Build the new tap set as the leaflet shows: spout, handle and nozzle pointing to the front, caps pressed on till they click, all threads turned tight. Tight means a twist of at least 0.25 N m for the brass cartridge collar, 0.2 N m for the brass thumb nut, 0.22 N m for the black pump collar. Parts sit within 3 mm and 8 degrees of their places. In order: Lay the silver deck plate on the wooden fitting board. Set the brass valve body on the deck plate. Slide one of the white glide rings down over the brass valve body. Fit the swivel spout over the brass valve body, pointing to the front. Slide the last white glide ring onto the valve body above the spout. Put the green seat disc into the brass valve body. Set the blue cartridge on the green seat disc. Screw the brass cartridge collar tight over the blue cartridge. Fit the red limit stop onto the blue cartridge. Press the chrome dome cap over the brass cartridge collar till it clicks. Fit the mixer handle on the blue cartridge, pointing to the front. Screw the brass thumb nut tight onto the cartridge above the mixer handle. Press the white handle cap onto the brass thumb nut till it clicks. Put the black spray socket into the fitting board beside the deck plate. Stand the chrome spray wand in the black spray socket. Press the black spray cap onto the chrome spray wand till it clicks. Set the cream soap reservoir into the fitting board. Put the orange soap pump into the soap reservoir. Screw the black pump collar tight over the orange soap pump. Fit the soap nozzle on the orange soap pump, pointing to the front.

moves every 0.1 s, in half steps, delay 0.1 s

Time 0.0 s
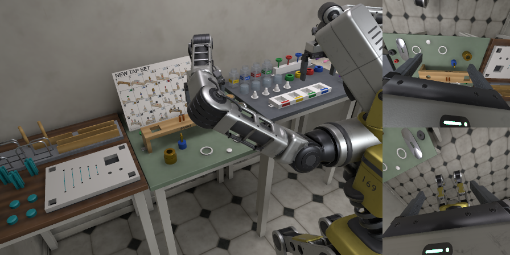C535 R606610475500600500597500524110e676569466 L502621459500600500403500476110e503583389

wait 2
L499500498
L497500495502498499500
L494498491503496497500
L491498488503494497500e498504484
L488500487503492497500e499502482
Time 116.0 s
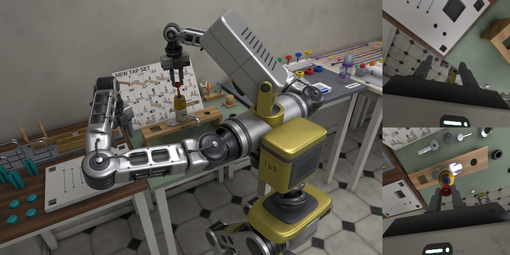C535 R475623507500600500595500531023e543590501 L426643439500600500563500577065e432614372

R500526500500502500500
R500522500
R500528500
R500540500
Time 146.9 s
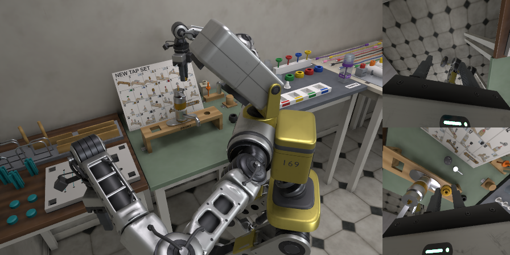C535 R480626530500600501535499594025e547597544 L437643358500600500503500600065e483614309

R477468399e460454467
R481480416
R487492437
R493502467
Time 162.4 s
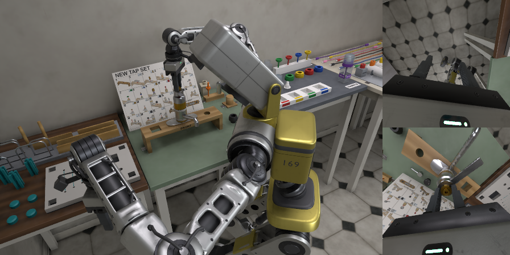C535 R474627507500600500462500408026e540583535 L437643358500600500503500600065e483614309

R500500500500612500500
R500500500500612500500e505492495
R500500500500612500500e501502502
R500500500500612500500
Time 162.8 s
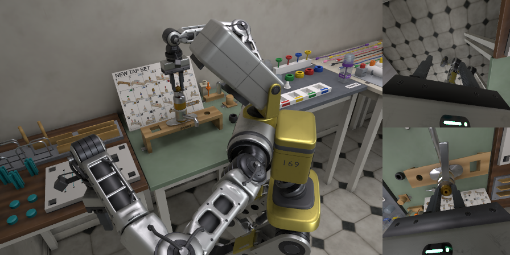C535 R474627507500600500406500466026e541580533 L437643358500600500503500600065e483614309

R500500500500610500500e499502502
R500500500500594500500
R500500500500572500500
R500500500500542500500
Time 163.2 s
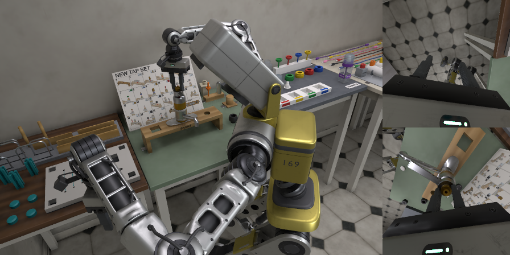C535 R474627507500600500409500541026e541580533 L437643358500600500503500600065e483614309

hold
hold
hold
R500500500500472500510
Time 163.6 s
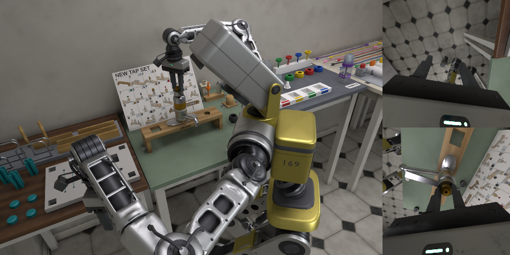C535 R474627507500600500418500557026e541579533 L437643358500600500503500600065e483614309

R500500500500442500507
R500500500500416500500
R500500500500398500500
R500500500500390500500
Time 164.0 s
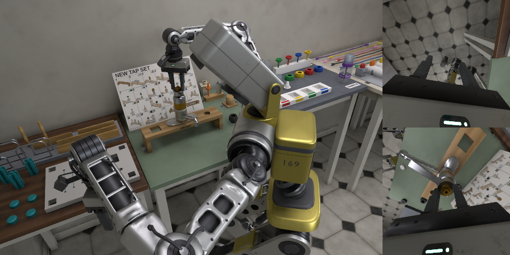C535 R474627507500600500403500523033e541581534 L437643358500600500503500600065e483614309

R500500500500388500500
R500500500500388500500e494516508
R500502500500388500500
R500500500500388500500
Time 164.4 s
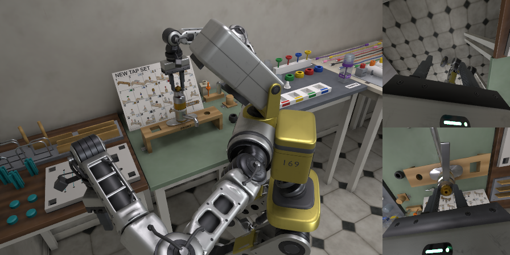C535 R474627507500600500417500445033e539586537 L437643358500600500503500600065e483614309

R500500500500388500500e494514508
R500500500500388500500
R500500500500388500500
R500502500500388500500
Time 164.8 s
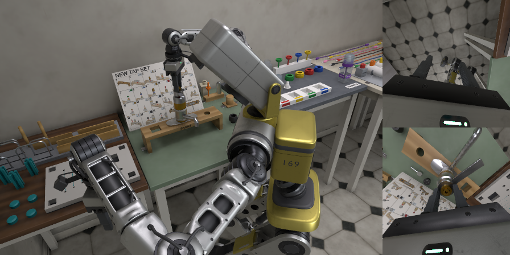C535 R474627507500600500484500401033e537589538 L437643358500600500503500600065e483614309

R500500500500388500500e495512503
R500500500500388500500
R500500500500388500500
R500500500500388500500
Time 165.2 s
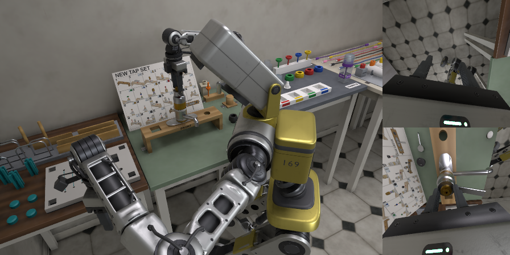C535 R474627507500600500562500421033e535593539 L437643358500600500503500600065e483614309

R500500500500388500500e495510503
R500500500500390500500
R500500500500390500500e502498499
R500500500499388498500
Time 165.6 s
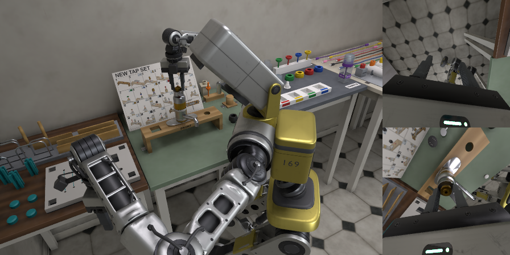C535 R474627507500600500600500492033e534596540 L437643358500600500503500600065e483614309

R500498500500388500500e498502501
R500500500500388500500e502496499
R500502500500388500500
R500500500500388500500e498506501
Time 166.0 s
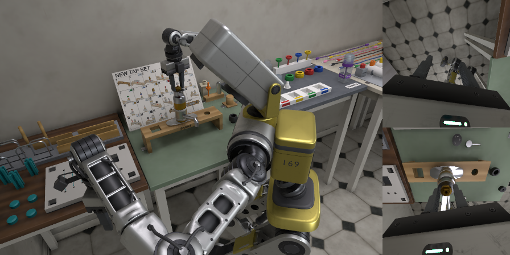C535 R474627507500600500574500567033e534595540 L437643358500600500503500600065e483614309

R500500500500390500500
R500500500500406500500
R500500500500432500489
R500500500500486500500
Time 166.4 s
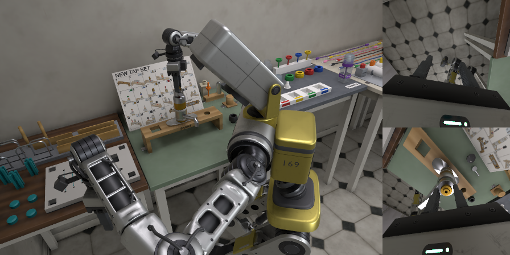C535 R474627507500600500505500600033e533597541 L437643358500600500503500600065e483614309

R500500500500540500500e506488498
R500500500500582500500
R500500500500604500500
R500500500500610500500
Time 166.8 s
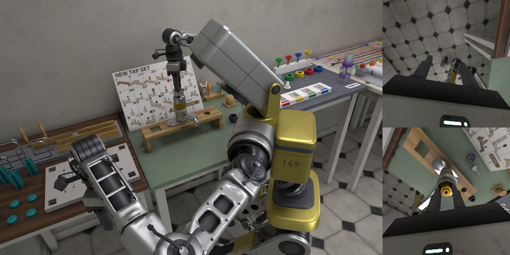C535 R474627507500600500524500597026e534596541 L437643358500600500503500600065e483614309

R500500500500612500500e507484494
R500500500500612500500
R500500500500612500500
R500500500500612500500e507482494
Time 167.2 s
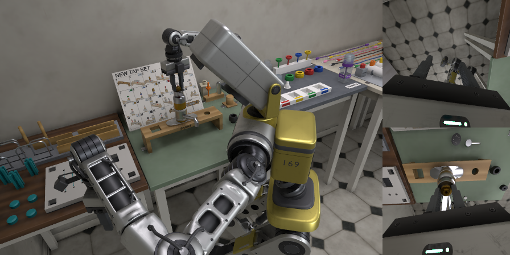C535 R474627507500600500587500549026e535594540 L437643358500600500503500600065e483614309

R500500500500612500500
R500500500500612500500
R500500500500612500500e508482492
R500500500500612500500
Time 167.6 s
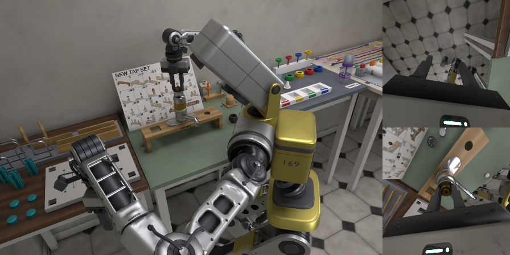C535 R474627507500600500595500469026e536591539 L437643358500600500503500600065e483614309

R500500500500612500500
R500500500500612500500e508482492
R500500500500612500500
R500500500500612500500
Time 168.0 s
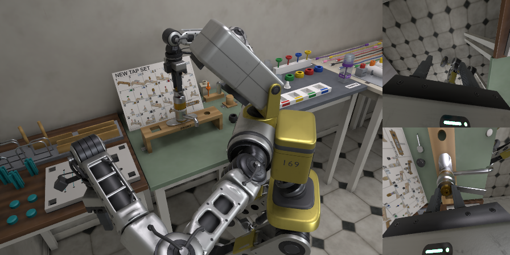C535 R474627507500600500542500409026e538587537 L437643358500600500503500600065e483614309

R500500500500612500500e508480490
R500500500500612500500
R500500500500612500500
R500500500500612500500e508478485
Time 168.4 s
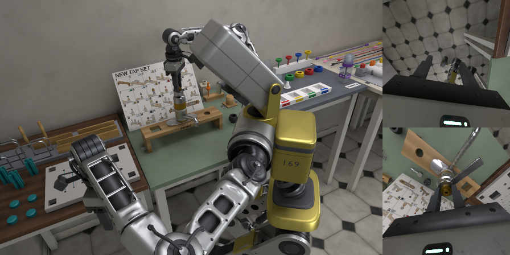C535 R474627507500600500461500408026e540583535 L437643358500600500503500600065e483614309

R500500500500612500500e506484490
R500500500500612500500
R500500500500612500500e500500500
R500500500500612500500
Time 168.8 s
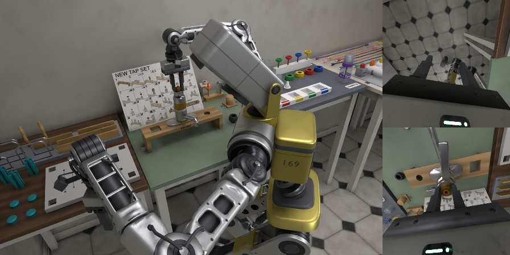C535 R474627507500600500406500466026e541579533 L437643358500600500503500600065e483614309

R500500500500608500500e499508504
R500500500500594500500
R500500500500574500500
R500500500500542500500
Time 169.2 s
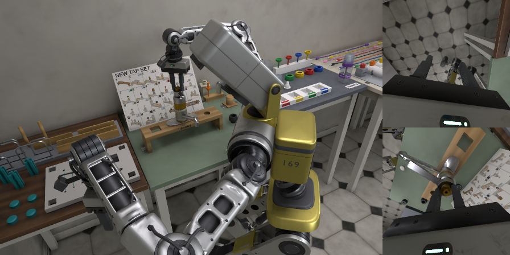C535 R474627507500600500409500541026e541580533 L437643358500600500503500600065e483614309

hold
hold
R500500500500472500510
R500500500500442500507
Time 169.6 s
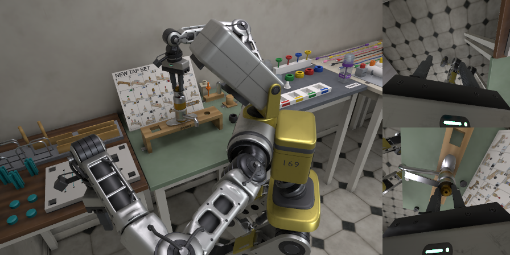C535 R474627507500600500418500557026e541579533 L437643358500600500503500600065e483614309

R500500500500416500500
R500500500500398500500
R500500500500390500500
R500500500500388500500e492516510
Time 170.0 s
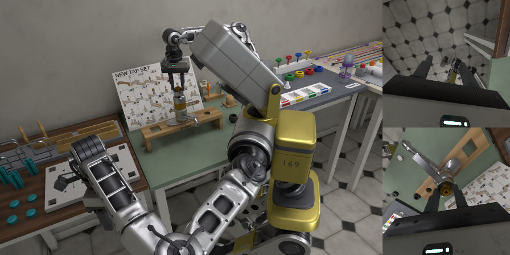C535 R474627507500600500400500503033e540583535 L437643358500600500503500600065e483614309

R500500500500388500500
R500500500500388500500
R500502500500388500500
R500500500500388500500e493514506
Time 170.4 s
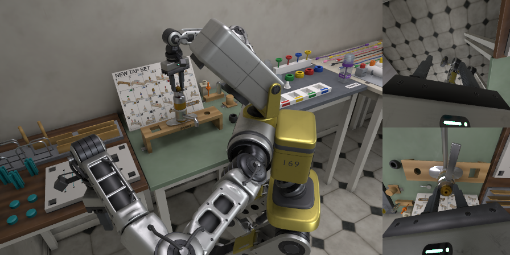C535 R474627507500600500430500429033e538587537 L437643358500600500503500600065e483614309

R500500500500388500500
R500498500500388500500
R500500500500388500500
R500500500500388500500e495512503
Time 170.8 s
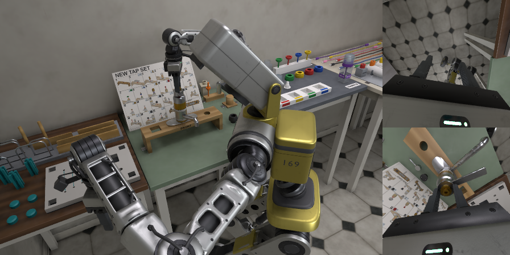C535 R474627507500600500505500400033e536591539 L437643358500600500503500600065e483614309

R500500500500388500500
R500500500500388500500
R500500500500390500500
R500502500500390500500e495510503
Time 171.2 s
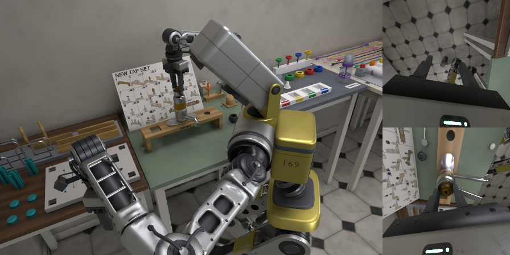C535 R474627507500600500577500436033e535594540 L437643358500600500503500600065e483614309

R500500500500388500500
R500500500500388500500e499498498
R500500500500388500500
R500500500500388500500e498502501
